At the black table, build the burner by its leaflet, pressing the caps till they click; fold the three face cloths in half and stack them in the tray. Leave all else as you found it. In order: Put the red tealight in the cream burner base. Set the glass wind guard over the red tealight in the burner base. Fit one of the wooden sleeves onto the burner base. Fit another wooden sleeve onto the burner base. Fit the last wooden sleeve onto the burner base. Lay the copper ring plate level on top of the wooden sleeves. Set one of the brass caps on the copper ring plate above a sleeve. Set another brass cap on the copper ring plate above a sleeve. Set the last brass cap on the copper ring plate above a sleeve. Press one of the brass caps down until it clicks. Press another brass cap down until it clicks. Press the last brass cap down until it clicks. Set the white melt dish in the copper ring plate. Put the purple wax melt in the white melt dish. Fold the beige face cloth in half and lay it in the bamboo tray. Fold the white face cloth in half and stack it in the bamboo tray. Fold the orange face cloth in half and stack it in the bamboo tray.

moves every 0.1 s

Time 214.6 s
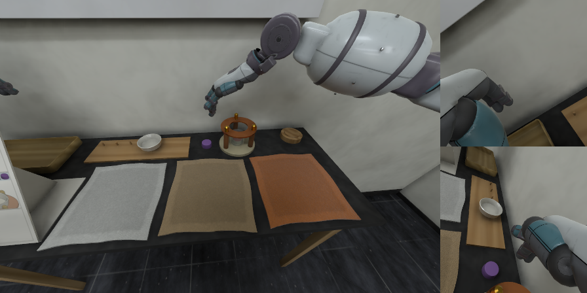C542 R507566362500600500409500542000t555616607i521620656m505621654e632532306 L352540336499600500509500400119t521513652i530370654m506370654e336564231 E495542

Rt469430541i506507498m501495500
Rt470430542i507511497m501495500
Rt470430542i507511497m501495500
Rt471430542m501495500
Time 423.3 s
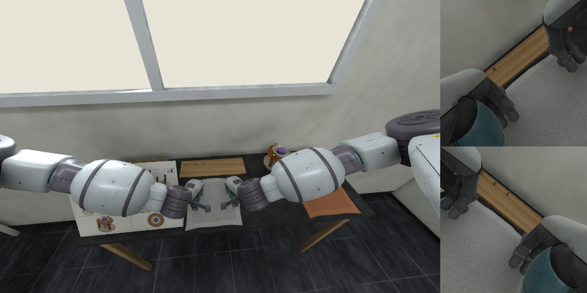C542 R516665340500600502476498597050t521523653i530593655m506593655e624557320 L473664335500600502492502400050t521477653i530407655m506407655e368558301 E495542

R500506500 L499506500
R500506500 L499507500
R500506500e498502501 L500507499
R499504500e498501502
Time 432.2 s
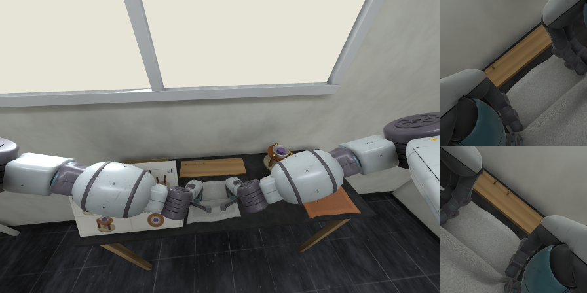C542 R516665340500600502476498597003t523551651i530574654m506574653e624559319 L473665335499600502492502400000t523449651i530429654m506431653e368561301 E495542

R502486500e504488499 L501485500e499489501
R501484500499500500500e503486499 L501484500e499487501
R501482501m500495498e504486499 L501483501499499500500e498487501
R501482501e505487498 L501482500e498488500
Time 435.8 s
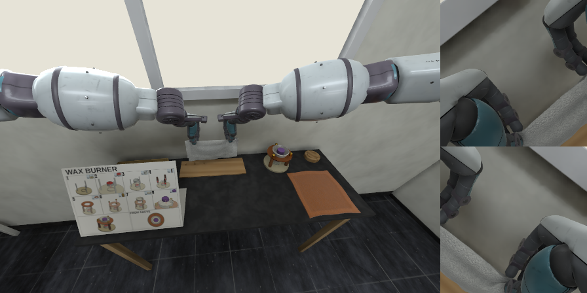C542 R513607382499600500476500597003t522551651i530574654m506573653e624519318 L470607376500600500493500400000t523449651i530429654m506431653e368522300 E495542

L500499500
hold
hold
hold
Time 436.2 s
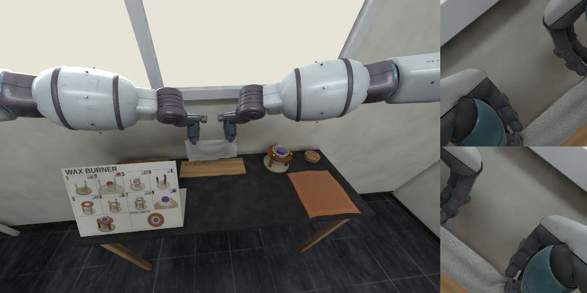C542 R513607382499600500476500597003t522551651i530574654m506573653e624519318 L470606376500600500493500400000t523449651i530429654m506431653e368522300 E495542

hold
hold
hold
hold
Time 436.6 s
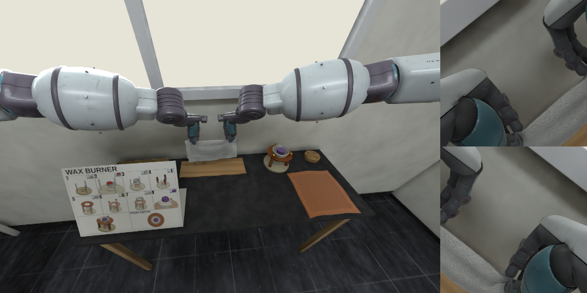C542 R513607382499600500476500597003t522551651i530574654m506573653e624519318 L470606376500600500493500400000t523449651i530429654m506431653e368522300 E495542

hold
hold
hold
hold
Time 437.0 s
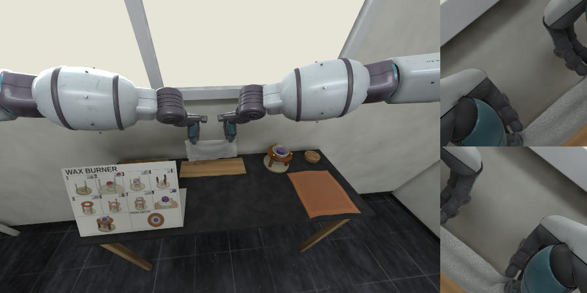C542 R513607382499600500476500597003t522551651i530574654m506573653e624519318 L470606376500600500493500400000t523449651i530429654m506431653e368522300 E495542

hold
hold
hold
hold
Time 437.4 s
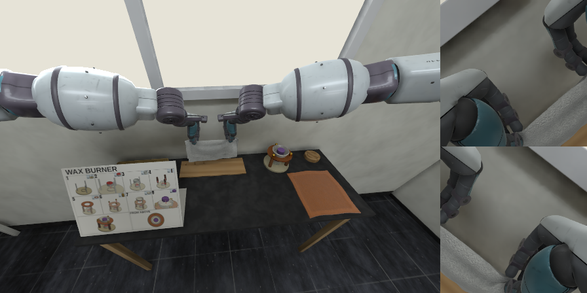C542 R513607382499600500476500597003t522551651i530574654m506573653e624519318 L470606376500600500493500400000t523449651i530429654m506431653e368522300 E495542

hold
hold
hold
hold
hold
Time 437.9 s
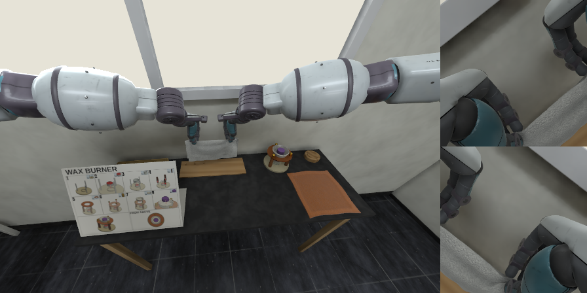C542 R513607382499600500476500597003t522551651i530574654m506573653e624519318 L470606376500600500493500400000t523449651i530429654m506431653e368522300 E495542

hold
hold
hold
hold
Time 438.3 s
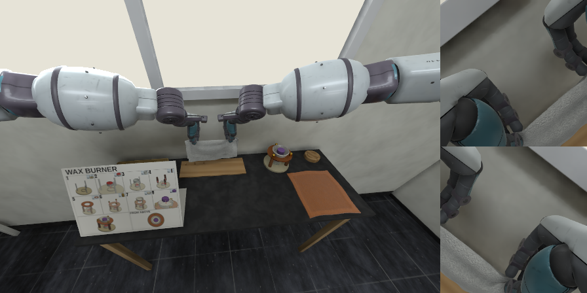C542 R513607382499600500476500597003t522551651i530574654m506573653e624519318 L470606376500600500493500400000t523449651i530429654m506431653e368522300 E495542

hold
hold
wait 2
B500502500
B500505500
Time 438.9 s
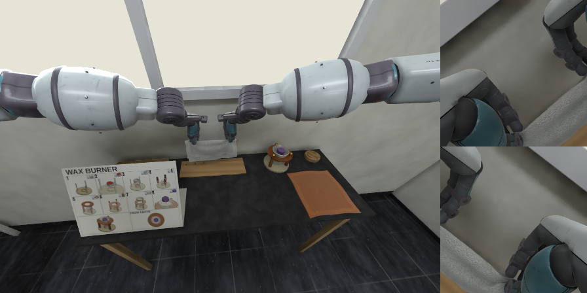C542 R513607382499600500476500597003t522551651i530574654m506573653e624519318 L470606376500600500493500400000t523449651i530429654m506431653e368522300 E495542

B500509500
B501512500
B501515500
B501518500
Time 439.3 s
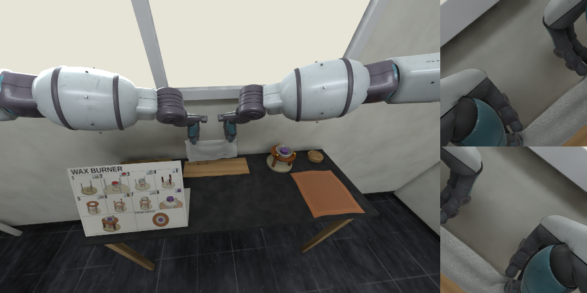C542 R513607382499600500476500597003t522551651i530574654m506573653e625519318 L470606376500600500493500400000t523449651i530429654m506431653e369522300 E495542

B501521499
B501523499
B501525500
B501528500
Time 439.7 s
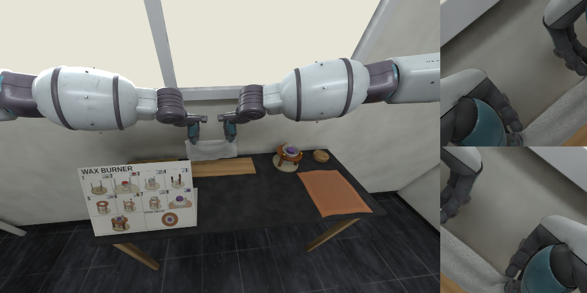C542 R513607382499600500476500597003t522551651i530574654m506573653e625519318 L470606376500600500493500400000t523449651i530429654m506431653e370522300 E495542

B501530499
B501532499
B502534500
B502536500
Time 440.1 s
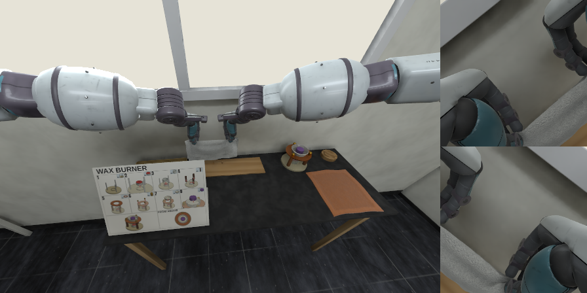C542 R513606382499600500476500597003t522551651i530574654m506573653e626519318 L470606376500600500493500400000t523449651i530429654m506431653e370522300 E495542

B502537499
B501538499
B501538500
B502539500
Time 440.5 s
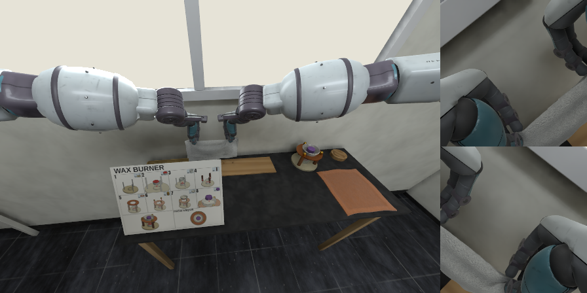C542 R513607382499600500476500597003t522551651i530574654m506573653e626519318 L470606376500600500493500400000t523449651i530429654m506431653e370522300 E495542

B502539499
B502539499
B502539499
B502539499
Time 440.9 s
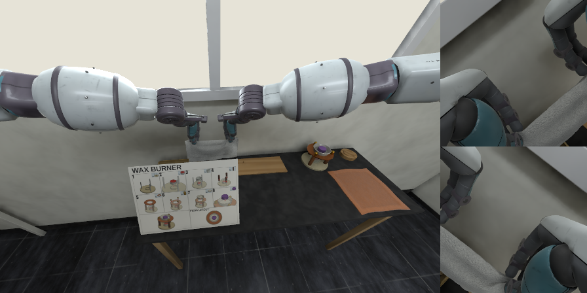C542 R513607382499600500476500597003t522551651i530574654m506573653e626519318 L470607376500600500493500400000t523449651i530429654m506431653e370522300 E495542

B501538500
B501537500
B501535499
B502534499
